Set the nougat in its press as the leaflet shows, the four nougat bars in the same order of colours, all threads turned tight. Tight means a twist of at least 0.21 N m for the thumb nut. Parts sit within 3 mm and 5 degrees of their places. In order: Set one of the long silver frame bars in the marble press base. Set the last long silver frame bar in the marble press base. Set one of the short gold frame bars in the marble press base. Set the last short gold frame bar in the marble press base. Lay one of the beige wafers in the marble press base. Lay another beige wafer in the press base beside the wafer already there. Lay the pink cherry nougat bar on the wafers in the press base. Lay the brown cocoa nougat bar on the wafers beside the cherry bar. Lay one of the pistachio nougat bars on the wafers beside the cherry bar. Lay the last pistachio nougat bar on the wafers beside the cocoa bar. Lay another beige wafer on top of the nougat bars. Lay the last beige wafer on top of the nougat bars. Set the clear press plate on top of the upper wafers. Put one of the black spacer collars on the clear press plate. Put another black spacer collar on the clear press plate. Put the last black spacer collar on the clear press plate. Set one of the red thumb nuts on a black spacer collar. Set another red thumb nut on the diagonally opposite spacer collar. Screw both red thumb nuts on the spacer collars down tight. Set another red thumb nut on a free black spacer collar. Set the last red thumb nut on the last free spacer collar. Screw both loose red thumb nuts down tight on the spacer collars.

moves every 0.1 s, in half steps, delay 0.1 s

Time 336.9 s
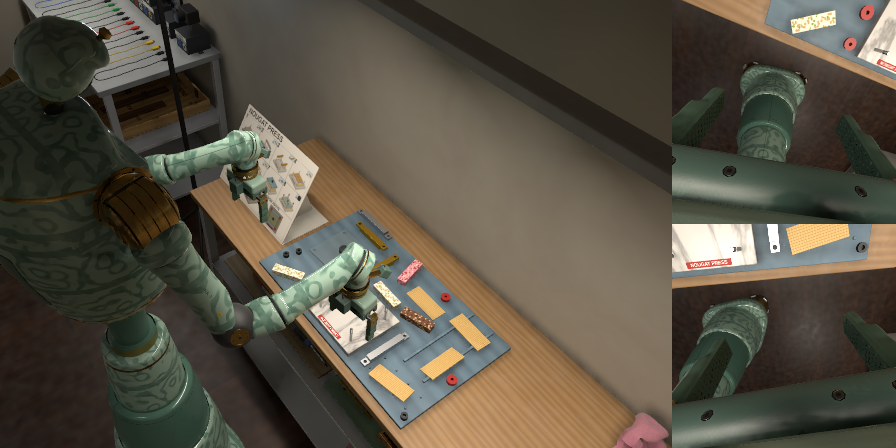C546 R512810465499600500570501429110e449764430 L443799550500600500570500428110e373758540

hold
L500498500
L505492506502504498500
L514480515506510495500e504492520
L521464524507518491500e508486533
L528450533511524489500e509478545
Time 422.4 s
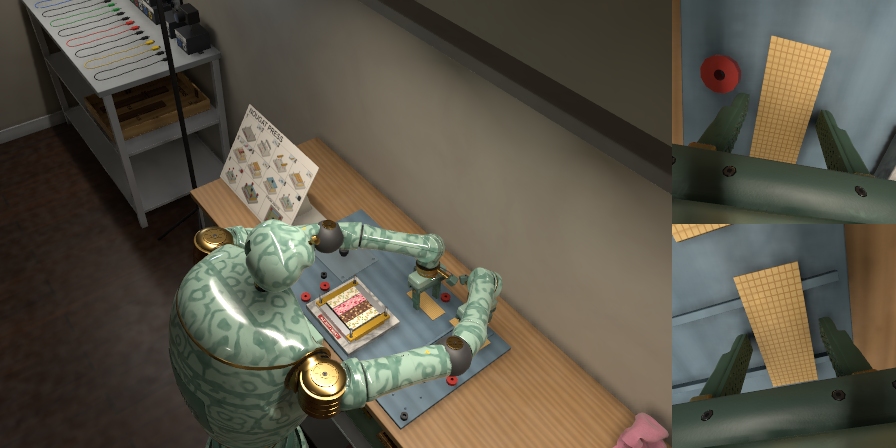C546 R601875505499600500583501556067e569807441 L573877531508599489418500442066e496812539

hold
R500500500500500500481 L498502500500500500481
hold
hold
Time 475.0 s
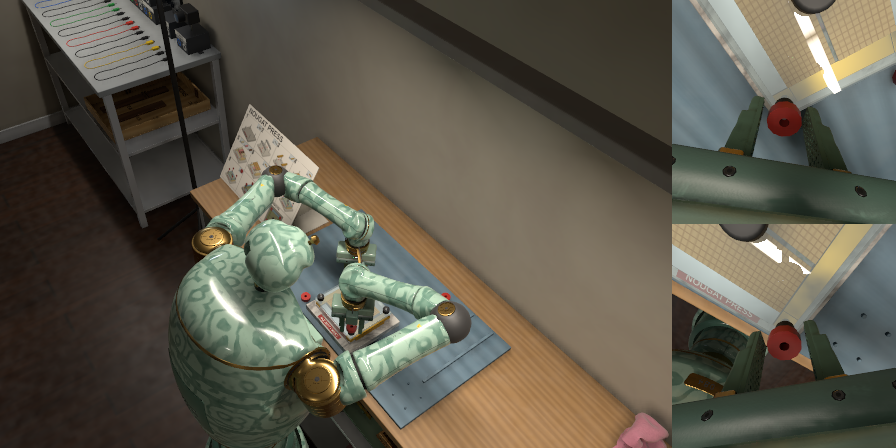C546 R514859494499600500600501500039e565783446 L518860542501600500400501501039e459801583

R500500498500378498500 L498498498498378500500
R498500498500378500500 L498498500498378500500
R498498500500378500500 L498498500500378500500
R498500500500378498500 L500500498500378500500
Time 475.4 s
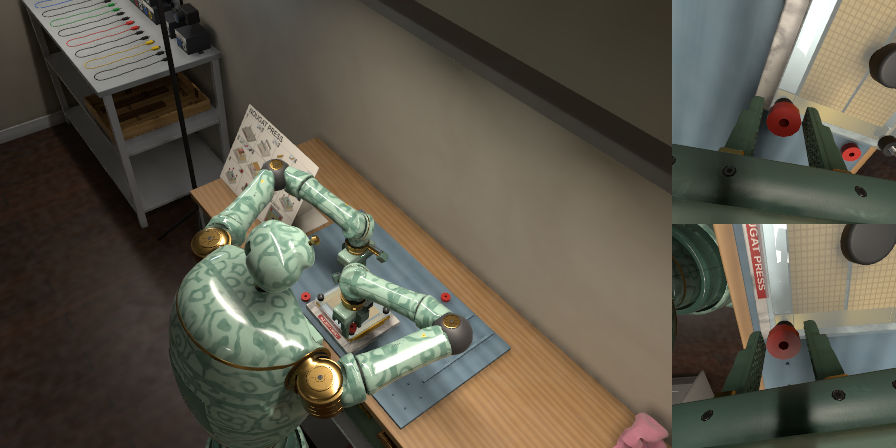C546 R514859494499600500563501578039e568792445 L518860542501600500436500423039e459794583

R500500500502378498500e502546498 L500498498498378500500
R498500500502378500500 L500498500498378500500
R498500498500382500500 L498498500498382500500
R500500498500404498500 L498500498500402500500
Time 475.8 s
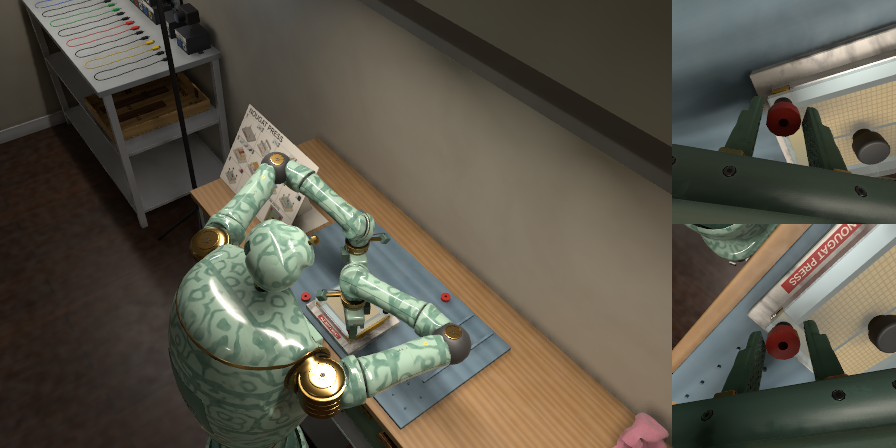C546 R514859494499600500490500599039e568801445 L518860542500600500509500400039e460786581

R500498500502434500479 L500498498500432500479
R498498500500486500500e500512500 L500498498500486500500
R498498500500538500500 L500498498500538500500
R498498500500582500500 L500498498500584500500
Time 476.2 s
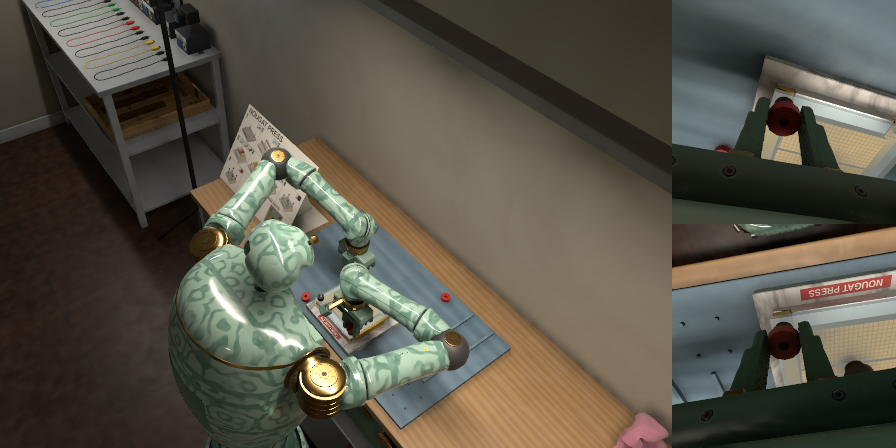C546 R514859494499600500435499576029e568806445 L518860542500600500565500424029e461782579

R498498500500610500500 L500498498500610500500
R498498500500622500500 L500498498500622500500
R498498500500622500500e498460502 L500498498500624500500
R498498500500622500500 L500498498500626500500
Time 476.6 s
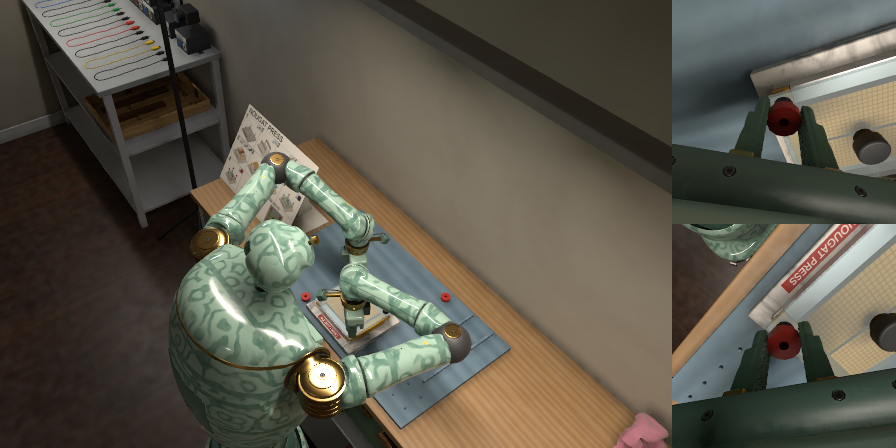C546 R514859494499600500502500600029e568798445 L518860542500600500499500400029e460788581

R498498500500622502500 L500498498500626500500
R498498500500622502500 L500498498500626500500
R498498500500622500500 L500498498500626500500
R500498500500624500500e490460505 L500498498500626500500
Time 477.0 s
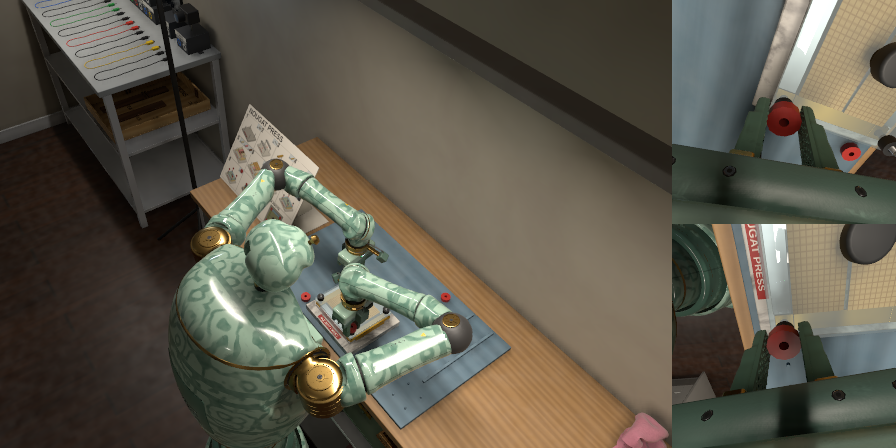C546 R514859494499600500579500561029e567789446 L518860542500600500421500438029e459795583

R500498500500624500500 L500498498500626500500
R500498500500622502500 L500498498500626500500
R498498500500622502500 L500498498500626500500
R498498500500622502500 L500498498502624500500
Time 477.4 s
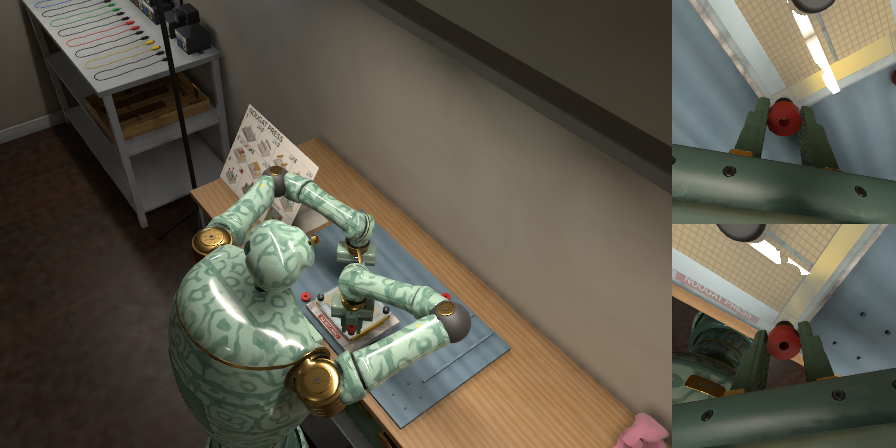C546 R514859494500600500597501477029e565780447 L518860542500600500403500523029e459802583

R500498500500618502500 L500498498500620500500
R500498500500598502500 L500498498500602500500
R500498500500568500510 L500498498500570500510
R500498500500514500500e500500500 L500498498500516500500e498512500
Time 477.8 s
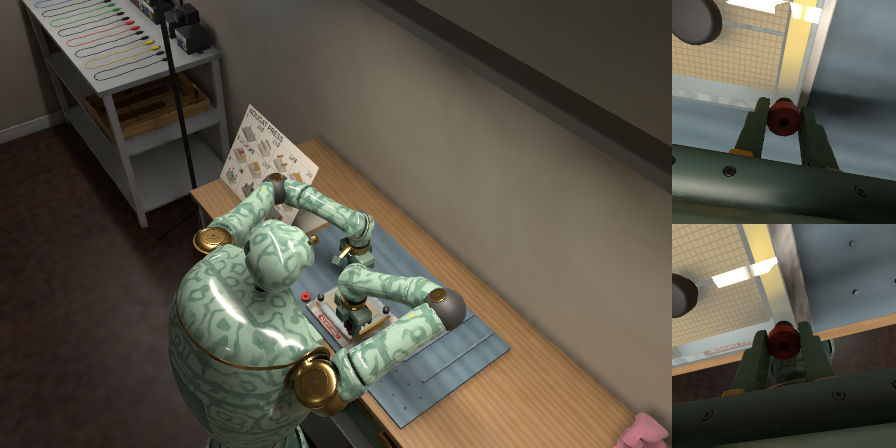C546 R514859494499600500549500413029e561771448 L518860542500600500451500587029e459809583

R498498498500462500500 L498498500500464500500
R500500498500418500500 L500498500500420500500
R500498500500390500500 L500498500500392500500
R500500500500380500500 L498500500500380500500
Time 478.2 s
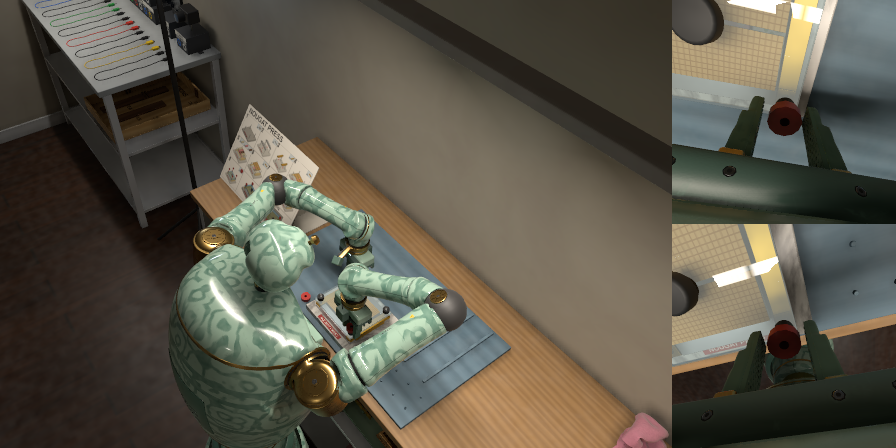C546 R514859494499600500564501423039e562773448 L518860541500600500436500577039e459808583

R498500500502380500500 L498500500500378500500
R498500498502378500500e517552492 L500498500500378500500
R500498498500378498500 L500498498500378498500
R500500498500378498500 L500498500500378498500
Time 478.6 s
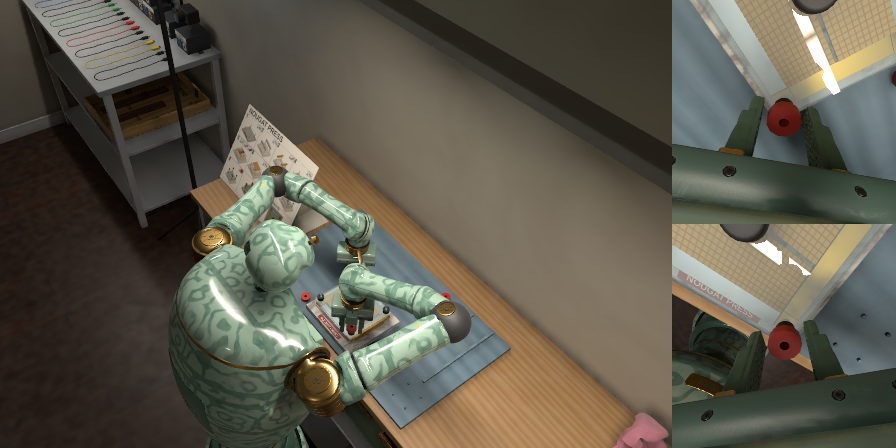C546 R514859494499600501600501500039e566783446 L518860542500600500400500500039e459800583

R498500500500378498500 L498498500498378500500
R498500500500378500500 L500498500498378500500
R500500500500378500500e508548495 L500498498498378500500
R500500500502378500500 L500498498500378500500
